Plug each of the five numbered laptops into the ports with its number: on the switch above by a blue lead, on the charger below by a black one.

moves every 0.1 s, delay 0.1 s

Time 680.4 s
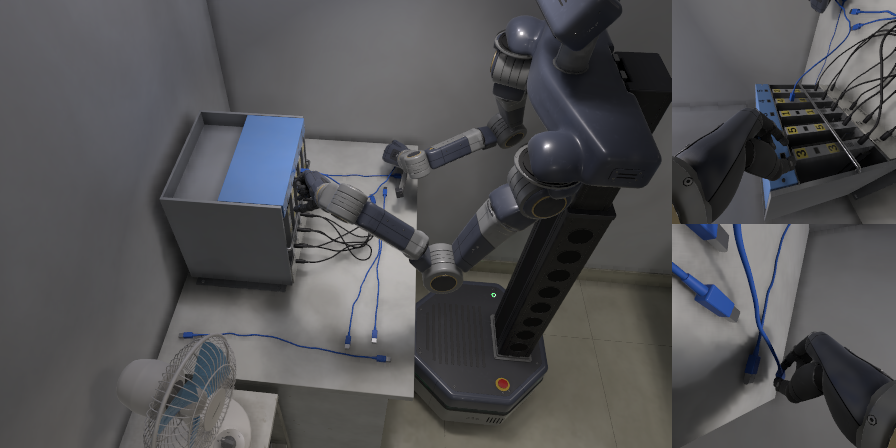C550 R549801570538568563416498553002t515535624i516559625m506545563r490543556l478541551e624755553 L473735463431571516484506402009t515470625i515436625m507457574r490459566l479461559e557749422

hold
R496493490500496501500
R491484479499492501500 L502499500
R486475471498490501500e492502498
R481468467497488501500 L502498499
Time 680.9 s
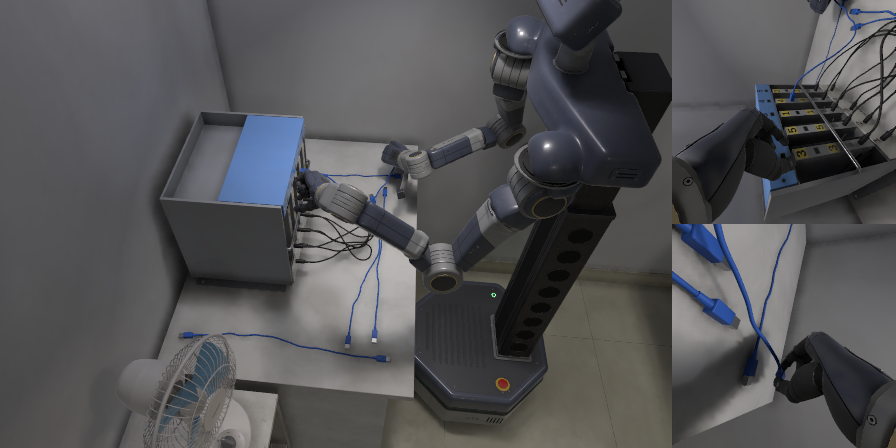C550 R547798566534569564412498548002t515535624i516559625m506545563r490543556l478541551e624755553 L473735463431571516484506402009t515470625i515436625m507457574r490459566l479461559e557749422

R478464467497486501500 L502498499
R478462470497486501500
R477460472497485501500 L502498500
R476459475498484501500
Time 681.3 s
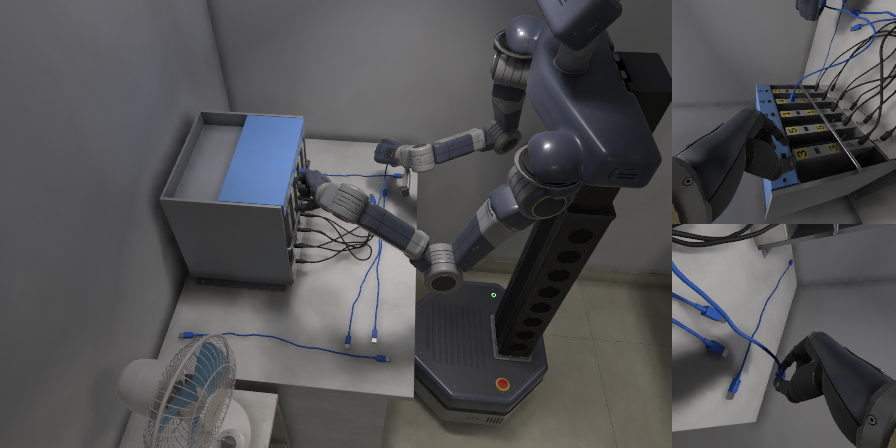C550 R536783552520572566405499530002t515535624i516559625m506545563r490543556l478541551e619758547 L474734463431571516484506402009t515470625i515436625m507457574r490459566l479461559e557749422

R477460479498483501500 L502498500
R479462482498482501500
R481466488499482500500
R483471492500481500500 L501498500
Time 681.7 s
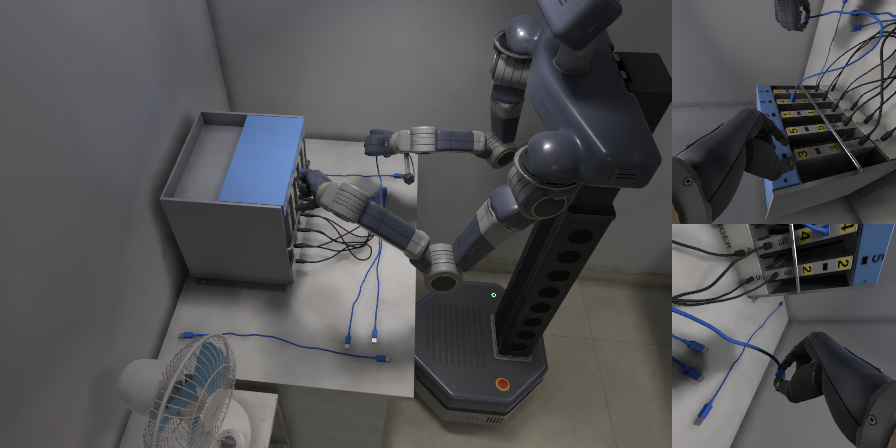C550 R525765542501575566400498504002t515535624i516559625m506545563r490543556l478541551e614760535 L474734463431571516484506402009t515470625i515436625m507457574r490459566l479461559e557749422

R486476495501481501500
R488479497501481501500
R489483500501481501500 L502499501499500501500
R490486501502481501500 L501498501
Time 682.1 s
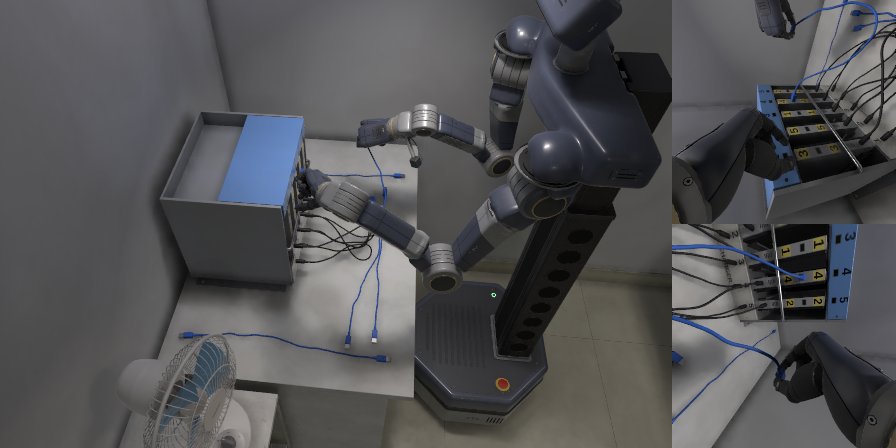C550 R517754539482575564403498476002t515535624i516559625m506545563r490543556l478541551e611760527 L474734463431571516484506402009t515470625i515436625m507457574r490459566l479461559e556749422

R491489501502481501500 L501498501500500500500
R492490500502481501500
R491492499502481500500e490499485 L501499500
R490494497501481500500e485498481
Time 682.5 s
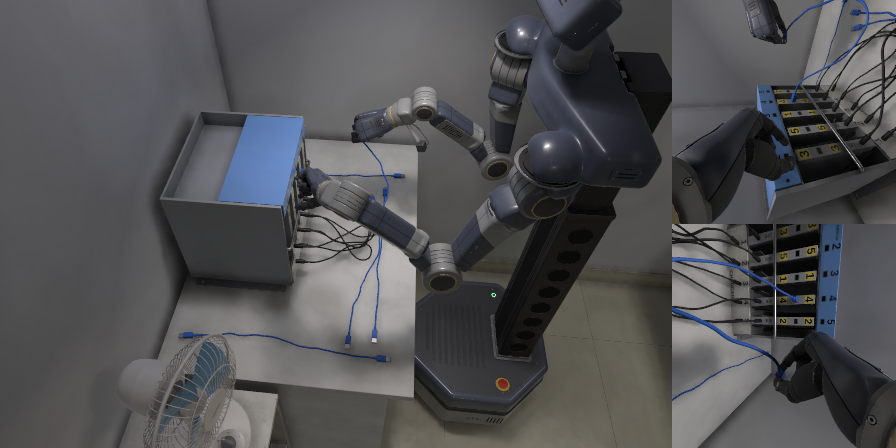C550 R512749539463573558414498449002t515535624i516559625m506545563r490543556l478541551e609760524 L474733463431570515484505401009t515470625i515436625m507457574r490459566l479461559e556749422

R489494494501481501500e481497481 L500498500
R488494492501481501500t503512496e477495481
R486493489500481500500
R484492485500481500500 L501499500
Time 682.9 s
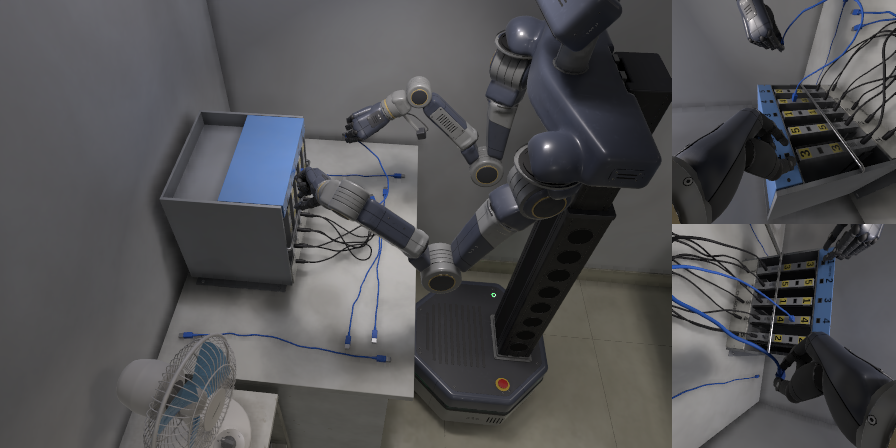C550 R505745536446571544435498424002t515535624i516559625m506545563r490543556l478541551e597758514 L474733463431570515484505401009t515470625i515436625m507457574r490459566l479461559e556748422

R481491480500481500500
R479489475500481500500 L500498500
R477487471499482500500
R476486468499482499500
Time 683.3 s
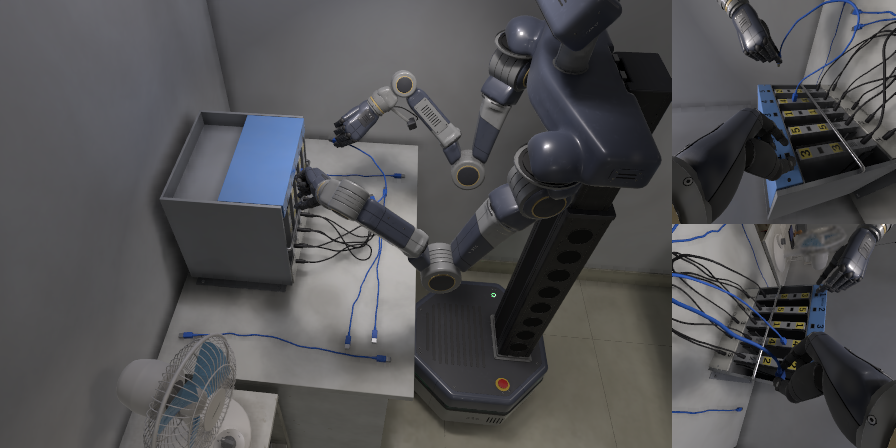C550 R495741525435572527460498408002t515535624i516559625m506545563r490543556l478541551e582752507 L473732463431570515484505401009t515470625i515436625m507457574r490459566l479461559e555748422

R478486467500483499500e467480488 L501499500
R481487470500486499500e473481489
R486489477500489500500
R491492484499493500500 L501499500
